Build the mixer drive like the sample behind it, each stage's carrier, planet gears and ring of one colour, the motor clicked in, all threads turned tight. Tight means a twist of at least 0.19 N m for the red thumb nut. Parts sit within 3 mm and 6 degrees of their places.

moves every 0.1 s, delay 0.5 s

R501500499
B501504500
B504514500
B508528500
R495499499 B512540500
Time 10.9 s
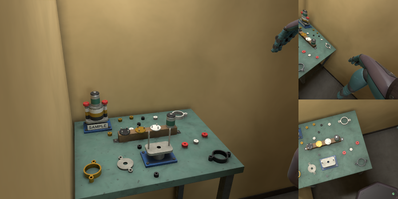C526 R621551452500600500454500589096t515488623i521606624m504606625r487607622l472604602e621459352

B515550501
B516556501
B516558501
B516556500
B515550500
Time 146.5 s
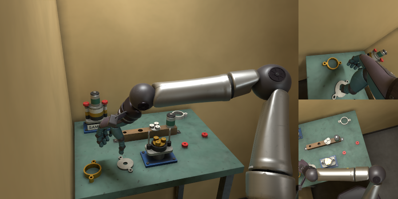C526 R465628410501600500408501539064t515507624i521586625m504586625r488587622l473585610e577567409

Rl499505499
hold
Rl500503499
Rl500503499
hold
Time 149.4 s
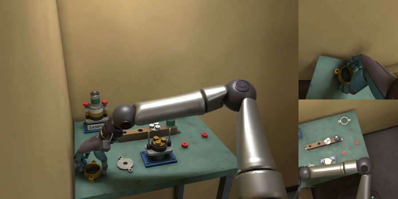C526 R456643405500600500401500517056t515511624i521583625m504582625r488582622l473582611e570576414

Rt501517498i500491499
R502494500t501518498i500489499m500493499r500498500l500499500
R503485501500502500500e504497498
R514466505500510501500e515482488
R532446511500523501500l500499500e531461471
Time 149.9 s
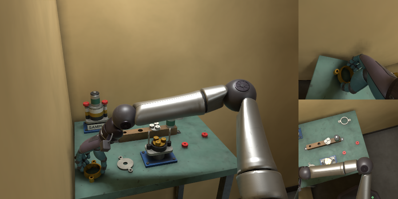C526 R456643405500600500401500517053t515513624i521582625m504581625r488576622l472578609e570576414

R553429518500537500500e545442451
R569422523500548500500e550435433
R578429525500554500500e547439423
R582445527500557500500e538448421
R583465527500558499500e525459426
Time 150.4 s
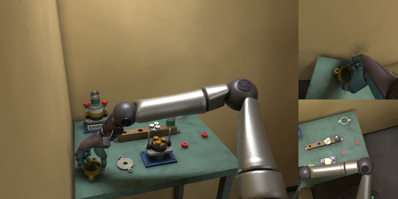C526 R458636407500600500403500523052t515514624i521582625m504581625r488574622l472577609e575570411

R582483528500558499500e514468434
R572498524500551499500e504477449
R555509519500539500500
R535511512500525500500
R519509506
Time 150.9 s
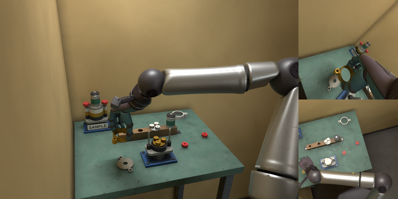C526 R487609418499600500441499581052t515514625i521582625m504581625r488574622l472576609e594546382

hold
hold
Rt500517497
hold
hold
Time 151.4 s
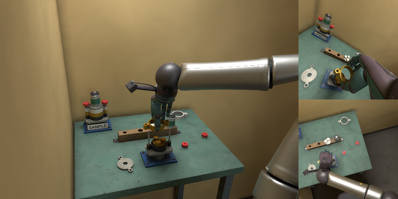C526 R510609427499600500497500600052t515514625i521582625m504581625r488574622l472576609e595540367

hold
hold
hold
R501500499
R501502498500501500500
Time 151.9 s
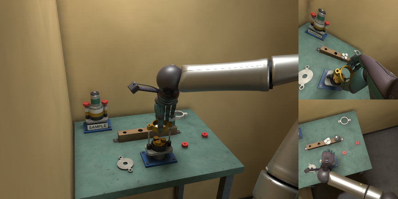C526 R511610427500600500499500600052t515514624i521582625m504581625r488574622l472576609e595540367

R501504498
R500505498
R500506499
R501506499
R501506499
R501506499
R500506499
R501506499
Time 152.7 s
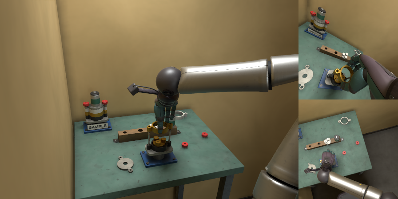C526 R511612427500600500500500600052t515514624i521582625m504581625r488574622l472576609e594539367

R501505499
R501505500
R500505500
R500506500
R501506499
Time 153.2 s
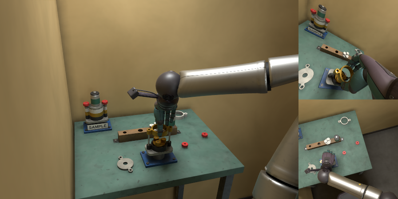C526 R511615427500600500500500600052t515514624i521582625m504581625r488574622l472576609e594539367

R501506499
R501506499
R501506499
R501506499
R501505499e500502505
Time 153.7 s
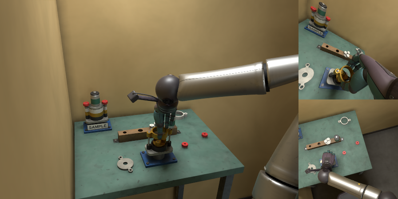C526 R511618427500600500500500600052t515514624i521582625m504581625r488574622l472576609e593539368

R500505499
R501505500
R501506500
R501506499
R500506499
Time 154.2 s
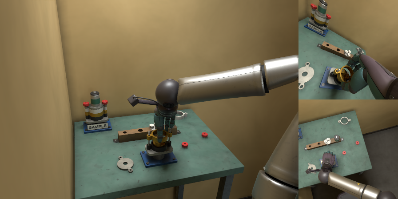C526 R511620427500600500500500600052t515514624i521582625m504581625r488574622l472576609e592539368

R501506499
R501506499
R501505499
R500504500
hold
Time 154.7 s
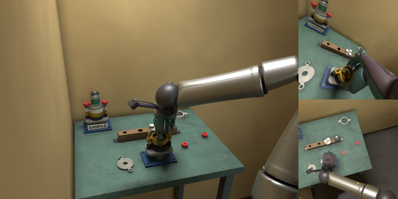C526 R511623427500600500500500600052t515514624i521582625m504581625r488574622l472576609e592540370

hold
R501499499
hold
hold
hold
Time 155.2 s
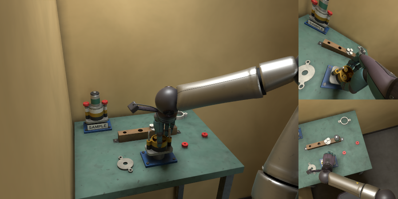C526 R511626427500600500500500600052t515514624i521582625m504581625r488574622l472576609e591540370

hold
R501500499t501509499i500495499m500496499
Rt499500500i500499500m500499500
Rt500498500i500502500m500502500r500502500l500502500
Rt500496500i500504500m500504500r500505500l500505500
Rt500494500i500506500m500507500r500512500l500512500
Rm500505500r500511500l501508500
Ri500501500m500502500
Rt501499500l500502500
R500495499m500499500l500502500
R500487499
R501480500t500501500
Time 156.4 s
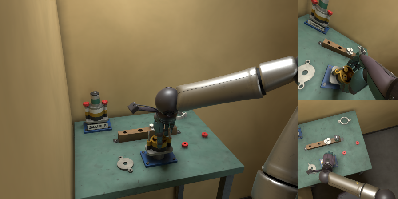C526 R511626427500600500500500600065t514508624i521588625m504587626r488584622l472587609e591540370

R501477501
R501481508499497500500e508504503
R500488521499494500500e509509516
R499495540499489500500e511517531
R498499559500484500500e512526544
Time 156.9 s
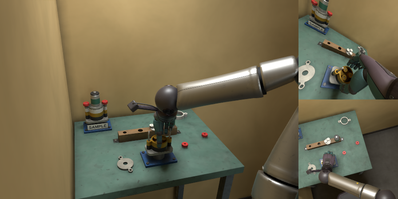C526 R511623427500600500500500600065t515507624i521587625m504587626r488587622l473589609e591539369

R497508572501481500500e512536554
R498522576501480500500e510544559
R498530567501482500500e507543553
R499529549501487500500
R500520529501492500500
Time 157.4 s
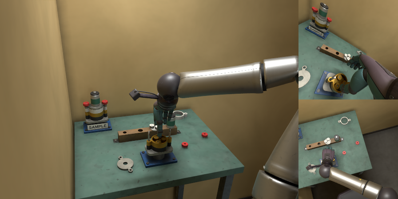C526 R510618438500600499489501599064t515507624i521587625m504587626r488587622l473589609e595544377

R500511513
hold
hold
hold
hold
